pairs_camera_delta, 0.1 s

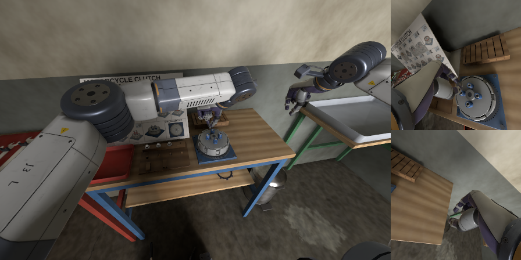R 368 -81 530, 0 76 65, 3 -65 76, 10, tips 15 29 124, 15 64 125, 6 44 74, -10 40 66, -21 39 60. L 61 -29 554, 0 76 65, 63 51 -59, 0, tips 15 -36 124, 16 -59 125, 7 -45 63, -10 -43 56, -22 -41 51. Base. Camera 1308, 0 -76 -65

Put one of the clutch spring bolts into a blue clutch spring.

R: position x=+0 y=+0 z=+0 rotation rx=+0.0 ry=+0.0 rz=+0.0 grip=-1 thumb thumb_x=+0 thumb_y=+0 thumb_z=+0 index index_x=+0 index_y=+0 index_z=+0 middle middle_x=+0 middle_y=+0 middle_z=+0 ring ring_x=+0 ring_y=+0 ring_z=+0 little little_x=+0 little_y=+0 little_z=+0 | L: position x=+15 y=+2 z=+12 rotation rx=+0.3 ry=+0.7 rz=+0.2 grip=-1 thumb thumb_x=+1 thumb_y=-9 thumb_z=-3 index index_x=+1 index_y=+10 index_z=-3 middle middle_x=+0 middle_y=+0 middle_z=+0 ring ring_x=+0 ring_y=+0 ring_z=+0 little little_x=+0 little_y=+0 little_z=+0 | base forward=+0 left=+0 turn_left=+0.0
